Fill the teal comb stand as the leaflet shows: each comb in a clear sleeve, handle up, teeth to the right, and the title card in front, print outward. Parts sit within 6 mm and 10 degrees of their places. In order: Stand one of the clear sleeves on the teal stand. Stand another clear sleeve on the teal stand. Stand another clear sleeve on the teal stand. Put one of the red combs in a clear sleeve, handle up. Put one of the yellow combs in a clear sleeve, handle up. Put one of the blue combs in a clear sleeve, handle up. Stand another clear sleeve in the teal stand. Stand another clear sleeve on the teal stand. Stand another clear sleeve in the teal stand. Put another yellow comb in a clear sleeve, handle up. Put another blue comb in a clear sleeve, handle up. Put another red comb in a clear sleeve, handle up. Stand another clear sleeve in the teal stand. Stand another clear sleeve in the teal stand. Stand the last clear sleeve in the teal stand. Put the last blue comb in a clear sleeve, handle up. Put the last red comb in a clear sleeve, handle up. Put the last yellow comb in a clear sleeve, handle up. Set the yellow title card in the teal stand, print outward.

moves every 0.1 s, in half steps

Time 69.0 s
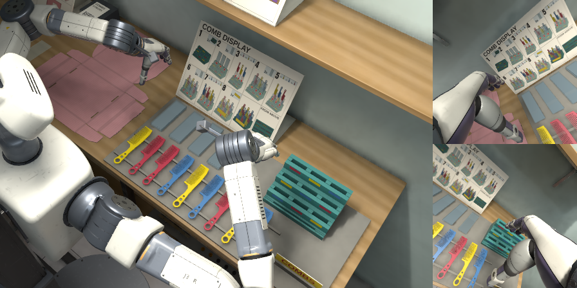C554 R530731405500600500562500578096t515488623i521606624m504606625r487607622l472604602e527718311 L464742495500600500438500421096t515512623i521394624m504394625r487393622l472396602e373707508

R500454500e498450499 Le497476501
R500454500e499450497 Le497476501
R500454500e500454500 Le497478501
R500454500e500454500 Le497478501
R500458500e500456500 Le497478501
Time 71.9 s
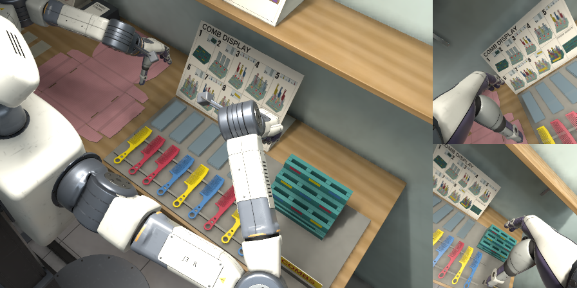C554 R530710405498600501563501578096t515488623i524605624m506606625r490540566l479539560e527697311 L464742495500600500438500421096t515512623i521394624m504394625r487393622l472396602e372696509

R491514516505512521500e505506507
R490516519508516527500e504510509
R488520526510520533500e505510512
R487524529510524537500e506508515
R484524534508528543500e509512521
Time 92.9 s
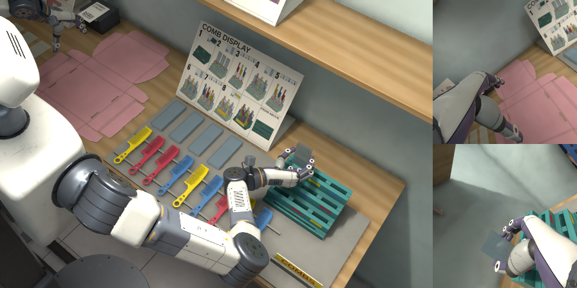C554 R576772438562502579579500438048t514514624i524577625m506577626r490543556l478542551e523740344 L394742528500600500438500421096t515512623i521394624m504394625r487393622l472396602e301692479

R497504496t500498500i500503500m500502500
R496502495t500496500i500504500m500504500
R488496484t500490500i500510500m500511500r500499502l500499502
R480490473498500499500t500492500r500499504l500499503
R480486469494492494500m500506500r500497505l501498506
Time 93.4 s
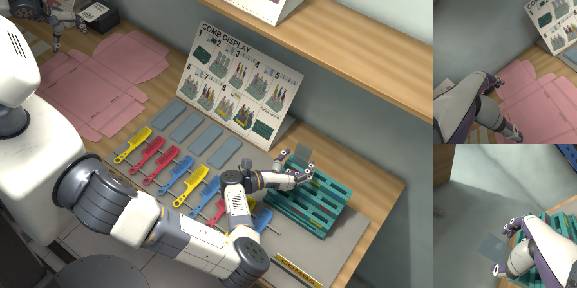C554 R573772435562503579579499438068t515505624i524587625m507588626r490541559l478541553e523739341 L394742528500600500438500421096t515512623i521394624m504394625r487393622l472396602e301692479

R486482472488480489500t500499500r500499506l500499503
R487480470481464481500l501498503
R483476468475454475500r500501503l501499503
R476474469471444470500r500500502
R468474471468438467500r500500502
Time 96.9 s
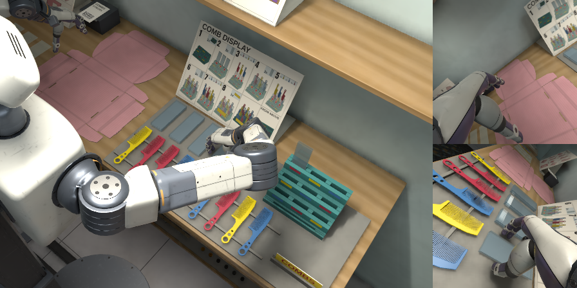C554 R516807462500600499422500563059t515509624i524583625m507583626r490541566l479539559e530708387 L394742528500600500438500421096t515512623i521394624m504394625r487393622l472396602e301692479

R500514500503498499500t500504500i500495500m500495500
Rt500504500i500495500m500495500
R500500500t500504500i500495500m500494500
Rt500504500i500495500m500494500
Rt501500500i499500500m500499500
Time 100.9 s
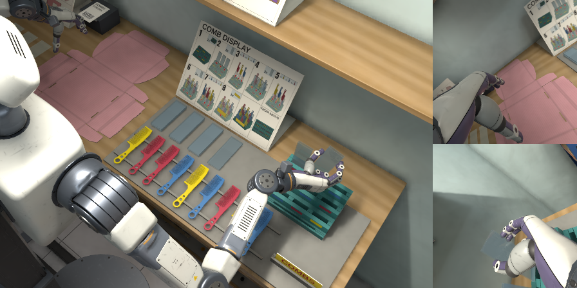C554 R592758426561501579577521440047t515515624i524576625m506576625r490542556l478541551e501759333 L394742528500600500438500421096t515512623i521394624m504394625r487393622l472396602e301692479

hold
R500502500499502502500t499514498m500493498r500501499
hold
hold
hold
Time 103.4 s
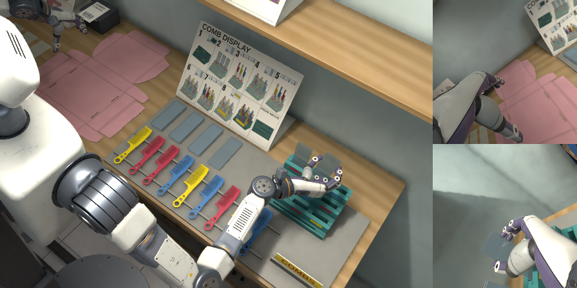C554 R592766426562499579578513439047t515514624i524576625m506576625r490543556l478541551e498762337 L394742528500600500438500421096t515512623i521394624m504394625r487393622l472396602e301692479

R493508505495500493500
R493510505494500494500
R493510505494500494500
R494508506495500493500
R494508506495500493500
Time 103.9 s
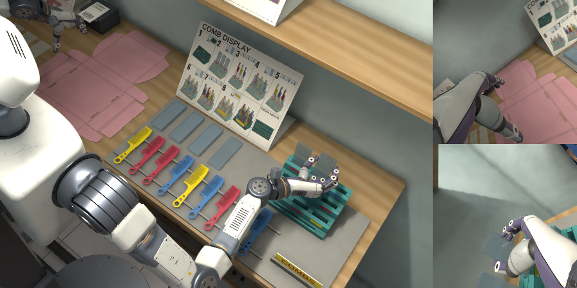C554 R591768427562499579579505438047t514514624i524576625m506576625r490543556l478541551e496763339 L394742528500600500438500421096t515512623i521394624m504394625r487393622l472396602e301692479

R494510506495500493500
R495510504496500495500
R496512503
R500512500
R500514500
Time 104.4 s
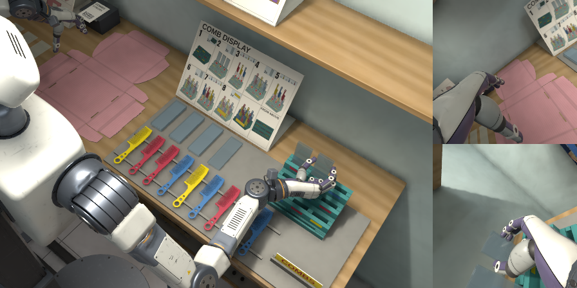C554 R590771428562499579579502438047t514514624i524576625m507576625r490543556l478541551e496764340 L394742528500600500438500421096t515512623i521394624m504394625r487393622l472396602e301692479

R500510500
hold
hold
R500504500t501508499i500496499m500496499
Rt500501500i500499500m500499500
R499504497t500498500i500502500m500502500
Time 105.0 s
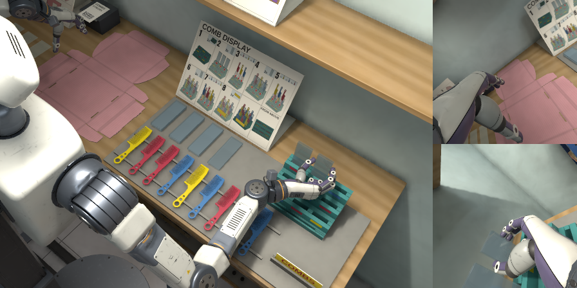C554 R590772428562499579579502438049t515513624i524576625m507576625r490543556l478541551e495764340 L394742528500600500438500421096t515512623i521394624m504394625r487393622l472396602e301692479

R495502493t500496500i500504500m500504500
R487498482t500492500i500511500m500510500r500499502l500499501
R480492473499500497500t500491500i500511500m500511500r500499504l500499503
R479488472496492491500t500495500
R479486475488480484500t500499500m499503500r500499506l501499505
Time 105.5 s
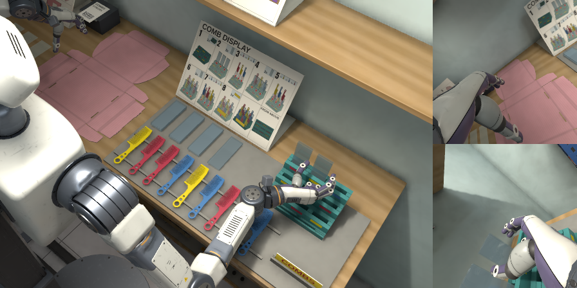C554 R586771423559499581580498441069t514504624i524588625m507588625r490542560l478540554e494764334 L394742528500600500438500421096t515512623i521394624m504394625r487393622l472396602e301692479

R474486477480466473500r500500504e523458419
R462486477473456462500r500500503l500500503e535440410
R449490486467448455500r500500502l500500502e545426413
R437492495462442452500r500500502e556412426
R425498512460438451500e564408448
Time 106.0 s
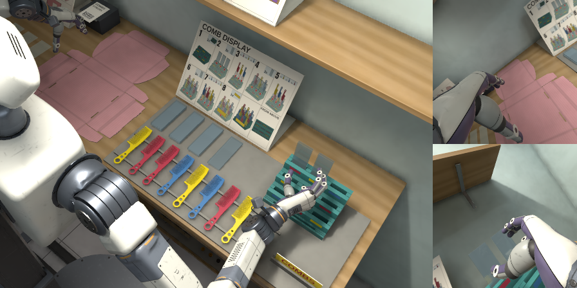C554 R573768421524508597589458482069t514505624i524589625m506589625r490541565l478540558e502750315 L394742528500600500438500421096t515512623i521394624m504394625r487393622l472396602e301692479

R420504522461436450500r500499501l500500501
R415512536461436450500r500499501
R410516545461436450500
R409522555461436450500
R408526561461438450500
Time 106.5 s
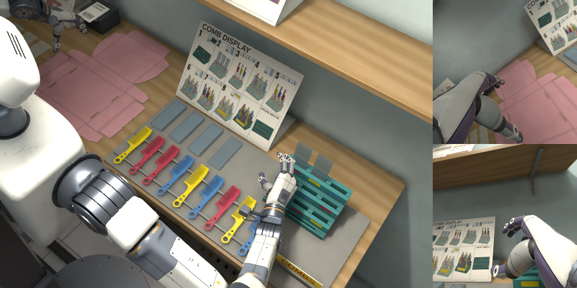C554 R550774431482539590557430542069t514505624i524589625m506589625r490540566l478540559e516733313 L394742528500600500438500421096t515512623i521394624m504394625r487393622l472396602e301692479

R408532569460438449500
R411534572460438449500
R416538575460436449500
R420540577460436451500
R424544577460436451500
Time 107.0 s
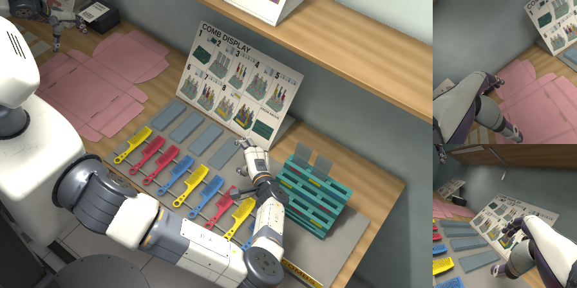C554 R528785447468576556495439579069t514505624i524589625m506589625r490540566l478540559e528726330 L394742528500600500438500421096t515512623i521394624m504394625r487393622l472396602e301692480

R432548575461438450500
R441552571460436449500
R453554561460438449500
R466550550464444453500
R478546536469452461500
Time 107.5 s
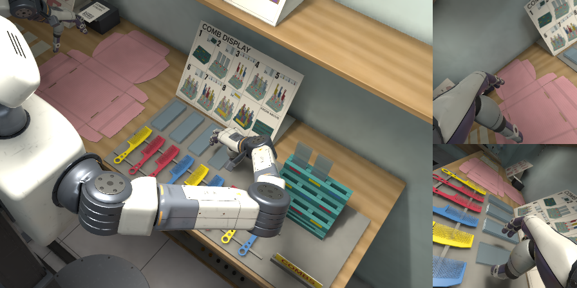C554 R517799460486598515438479575069t514505624i524589625m506589625r490540566l478540559e535716364 L394742528500600500438500421096t515512623i521394624m504394625r487393622l472396602e301692480

R488536526473462470500
R495528518479470475500
R499518511488480484500
R500510504494488490500
R499504502496494495500
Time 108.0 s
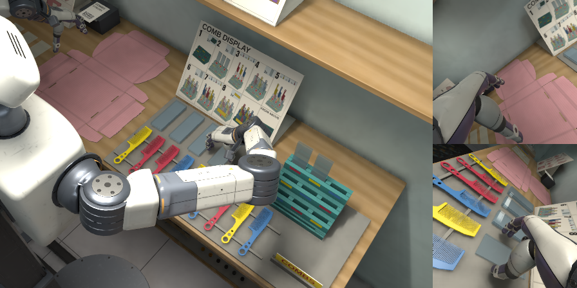C554 R517804462500600501422499563069t514505624i524589625m506589625r490540566l478540559e531713381 L394742528500600500438500421096t515512623i521394624m504394625r487393622l472396602e301692479

hold
hold
hold
R498514499t501505500i500495500m500495500
R499528497502498501500
R499534497t500505500i500495500m500495500
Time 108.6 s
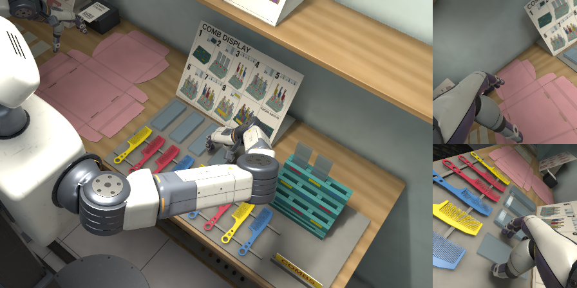C554 R516807462500600500421500562062t515508624i524585625m506585625r490540566l478540559e531714382 L394742528500600500438500421096t515512623i521394624m504394625r487393622l472396602e301692479

R500526500t500505500i500495500m500495500
R500514500i500495500m500495500
Rt500504500i500495500m500495500
Rt500504500i500495500m500495500
Rt500504500i500495500m500495500
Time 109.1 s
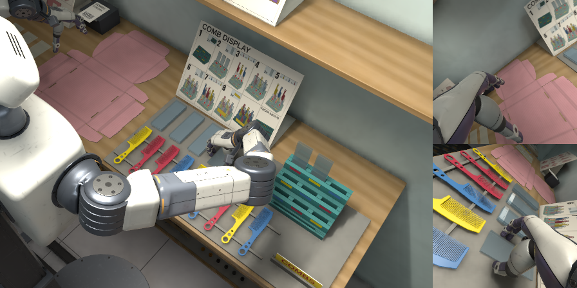C554 R516810462500600501421499562051t515512624i524578625m506578625r490540566l478540559e530717383 L394742528500600500438500421096t515512623i521394624m504394625r487393622l472396602e301692479

Rt500505500i500495500m500495500
Rt500502500i500499500m500499500
Rt501508499i499498499m500498499r500500499l501500499
R500502500t501513498i499496499m500496498r500500497l501500497
R500492500t501515498i499494499m500494498
R498480499499502502500i500493500m500493499r500500497
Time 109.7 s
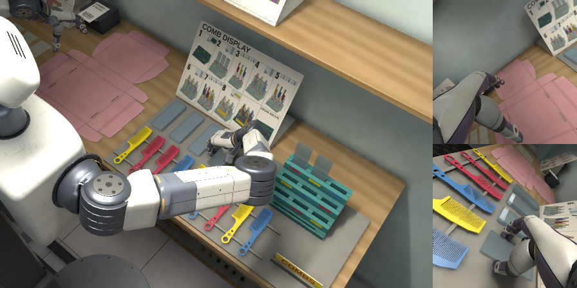C554 R516809462500600501421499562047t515514624i524576625m506576625r490540563l479540556e530716383 L394742528500600500438500421096t515512623i521394624m504394625r487393622l472396602e301692479

R497468496503510506500i500492499r500500497l501500498
R494464490509522514500l501501498
R497452480517536523500m500493498r500500497l500501498
R504440468521548532500
R519426456526558539500i499493499r500501497l500500498
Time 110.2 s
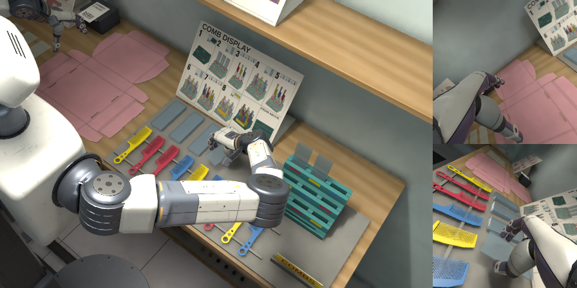C554 R516797458485598514442480579047t515514624i524575625m506575625r490540559l479541554e535713368 L394742528500600500438500421096t515512623i521394624m504394625r487393622l472396602e301692479

R532422445532562542500
R550420436535566544500r500501498l500501498
R564424428535566544500
R576430427534560541500
R581436426534558539500r499501499
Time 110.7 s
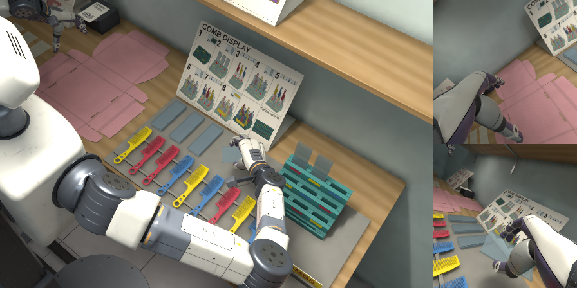C554 R529778444470580552501445584047t515514624i524575625m506575625r490541557l478542552e531717331 L394742528500600500438500421096t515512623i521394624m504394625r487393622l472396602e301692479

R589442428535556540500
R594446428535556540500
R603450426539558542500e462502432
R612452424540560544500
R620458426542560545500
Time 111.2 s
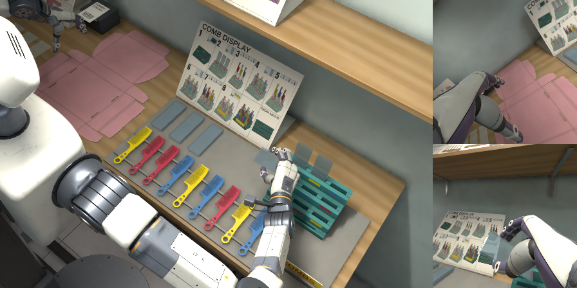C554 R553763427480549585556435551047t515514624i524575625m506575625r490542556l478542551e522718311 L394742528500600500438500421096t515512623i521394624m504394625r487393622l472396602e301692479

R623462428542560548500
R619468435542560548500
R617474443541560550500
R613482452543560551500
R607488462542558552500e474562511
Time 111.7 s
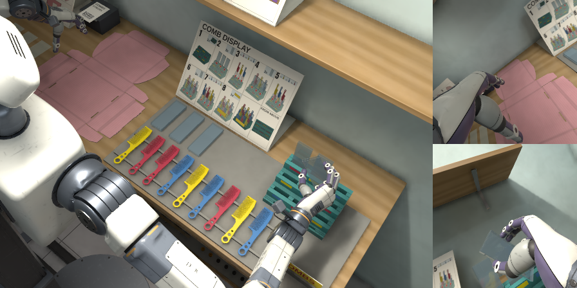C554 R582755414513514598591459494047t515514624i524575625m506575625r490542556l478542551e516725306 L394742528500600500438500421096t515512623i521394624m504394625r487393622l472396602e301692479

R598496471539558553500e476568523
R587502486538556552500e484566537
R574512497536552551500e494560549
R559516509531546548500
R542518516526538541500
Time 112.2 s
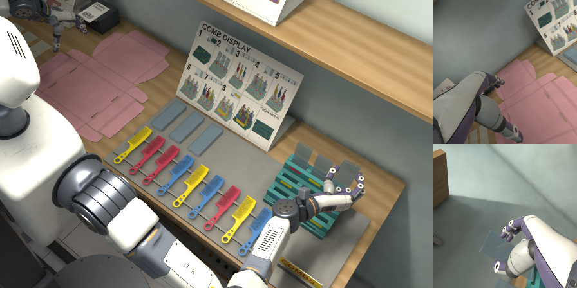C554 R602755412549499587587505451047t515514624i524575625m506575625r490542556l478542551e513738315 L394742528500600500438500421096t515512623i521394624m504394625r487393622l472396602e301692479

R527518517519532533500
R517514514514524525500
R510510510508514515500
R505506507504508509500
hold
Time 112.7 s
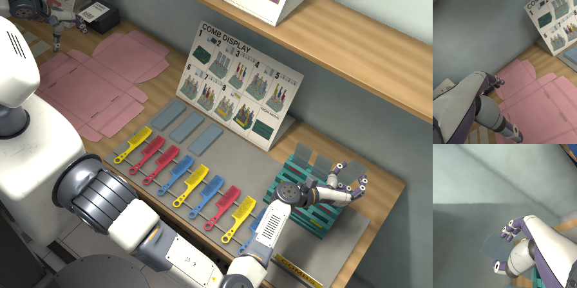C554 R606758415562501579576523440047t515514624i524575625m506575625r490542556l478542551e514743324 L394742528500600500438500421096t515512623i521394624m504394625r487393622l472396602e301692479

hold
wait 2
R501504498
R501508498501500498500
R501512498
R501514498
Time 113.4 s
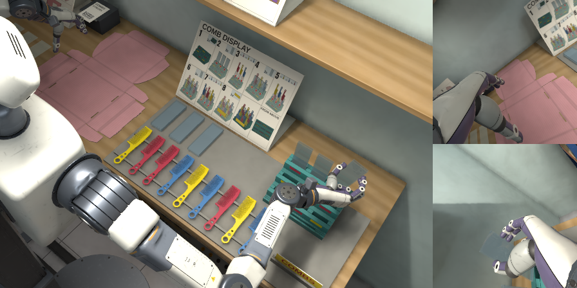C554 R606759414562500578576523440047t515514624i524575625m506575625r490542556l478542551e514744325 L394742528500600500438500421096t515512623i521394624m504394625r487393622l472396602e301692479

R502512496
R505512496
R505510496
R507510495
R507508495
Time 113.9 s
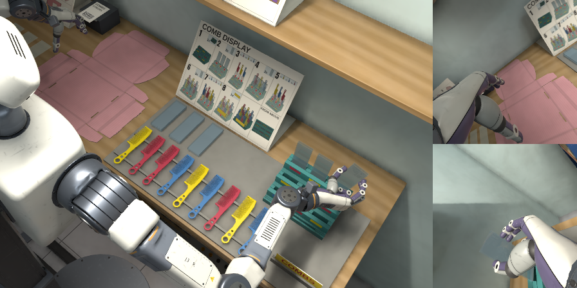C554 R607762413562500578576523440047t515514624i524575625m506575625r490542556l478542551e513745325 L394742528500600500438500421096t515512623i521394624m504394625r487393622l472396602e301692479

R507508495
R506508494499500497500
R504508497497500496500
R499510502494500494500t499514499r500501499l500500499
R494510506495500493500
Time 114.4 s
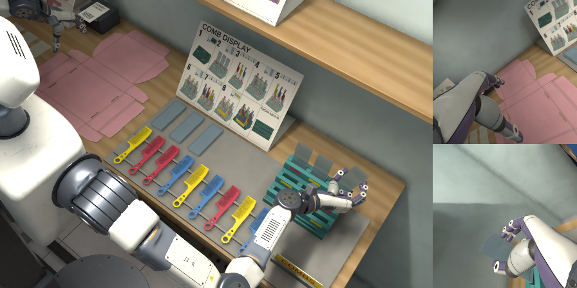C554 R608764413562500579577520439047t516513624i524575625m506575625r490542556l478542551e513746326 L394742528500600500438500421096t515512623i521394624m504394625r487393622l472396602e301692479

R493510505495500493500
R493510505495500493500
R493508505493500492500
R493510505493500492500
R493508505493500492500
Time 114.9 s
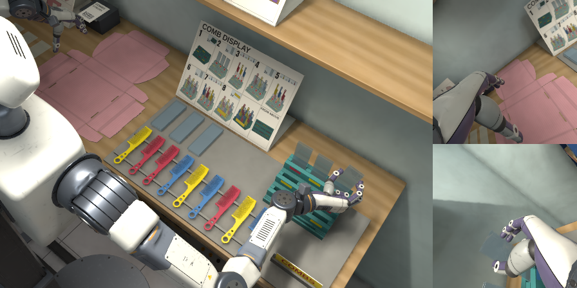C554 R606766414562500579578512439047t516513625i524575625m506575625r490543555l478542551e511748328 L394742528500600500438500421096t515512623i521394624m504394625r487393622l472396602e301692479

R493510505495500493500
R493508505495500493500
R493508505495502493500
R494508506495502493500
R494510506495500493500
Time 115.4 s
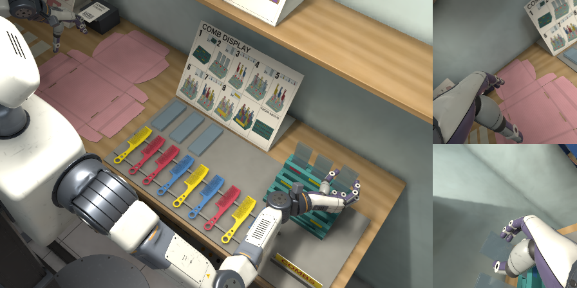C554 R604768416562500578578504438047t515513625i524575625m506575625r490543555l478542551e510751329 L394742528500600500438500421096t515512623i521394624m504394625r487393622l472396602e301692479

R494510506494500494500
R494512503494500494500
R496512503
R497512501
R500512500
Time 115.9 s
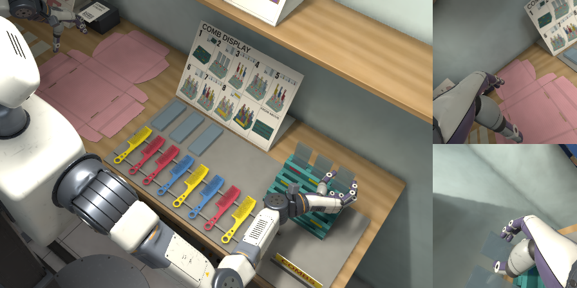C554 R603771416562500578578500438047t514513625i524575625m506575625r490543555l478542551e509752331 L394742528500600500438500421096t515512623i521394624m504394625r487393622l472396602e301692479

R500512500
hold
hold
R500500500
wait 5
R500502500t500510499i500496499m500496499
Rt500502500i500499500m500499500
R498502499t500498500i500501500m500501500
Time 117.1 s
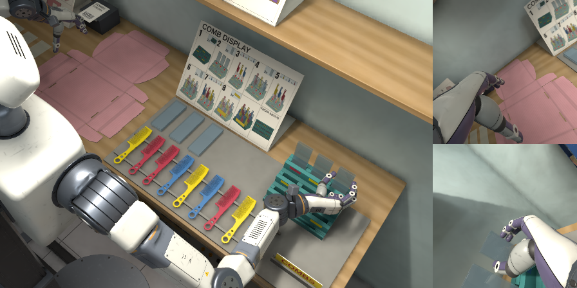C554 R603772416562500578578500438048t515513625i524575625m506576625r490543555l478542551e509752331 L394742528500600500438500421096t515512623i521394624m504394625r487393622l472396602e301692479

R496502495t500496500i500503500m500503500
R488498484t500495500i500507500m500507500r500500501l500500501
R480492473499498497500t500497500r500499504l501499504
R480488473495490493500t500501500i499504500r500497505l501497504
R481488476490480485500m500501500r500498506l500499504
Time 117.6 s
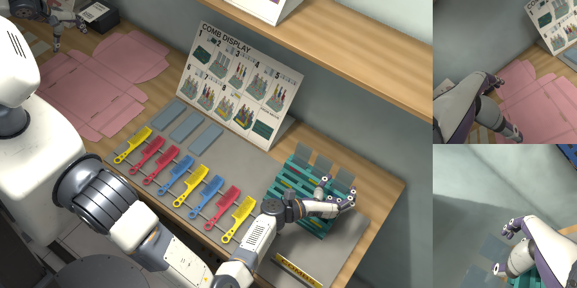C554 R600771412560500580580498440059t515509625i524582625m506583625r490541559l478540554e508751325 L394742528500600500438500421096t515512623i521394624m504394625r487393622l472396602e301692479

R479488475482468474500l500500502
R467490473475458466500l501500502
R451492469470448459500r500500502l501500502e525424436
R433492468467442455500r500500502e531412442
R419498470467438452500r500500502l500500502e531412455
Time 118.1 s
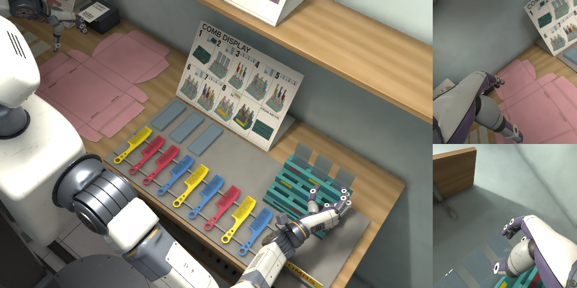C554 R589769406529506595590463475057t515510625i523583625m506583625r490540564l479540557e512736311 L394742528500600500438500421096t515512623i521394624m504394625r487393622l472396602e301692479

R408504473467438452500r500500502
R399508477467438452500
R392512480466438454500l500500501
R388516485467436452500
R384522487467436452500
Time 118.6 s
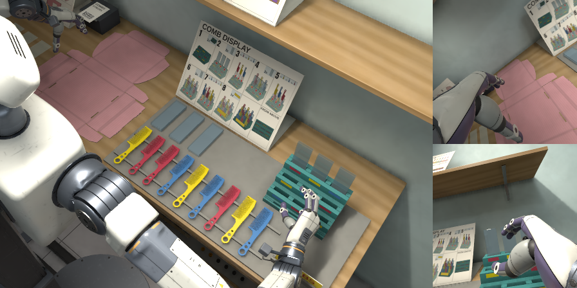C554 R563772401486532594566433533057t515510625i523583625m506583625r490540566l478540559e518719305 L394742528500600500438500421096t515512623i521394624m504394625r487393622l472396602e301692479

R383526489467438452500
R381528493467438452500
R381532497467438452500
R384536501468436451500
R390540502465436451500
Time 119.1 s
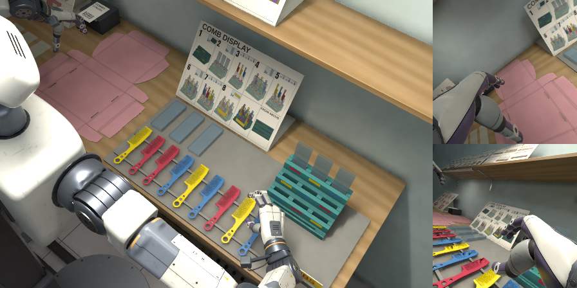C554 R533781398464567565510433574057t515510625i523583625m506583625r490540566l478540559e521708305 L394742528500600500438500421096t515512623i521394624m504394625r487393622l472396602e301692479

R395542505465436451500
R408544507467440452500
R417544510470440454500
R434544512471444457500
R448544513472446460500
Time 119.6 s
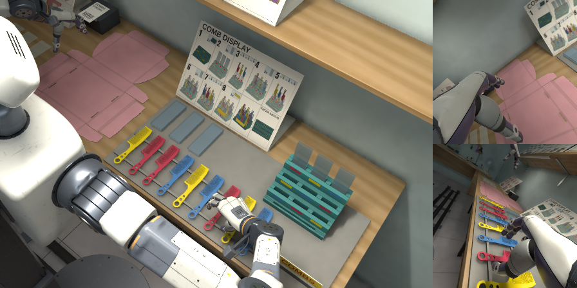C554 R511794397472593525449463578057t515510625i523583625m506583625r490540566l478540559e523708307 L394742528500600500438500421096t515512623i521394624m504394625r487393622l472396602e301692479

R462542511473452462500
R474540511476458464500
R485534510481466472500
R493526508485472478500
R497518505488482484500
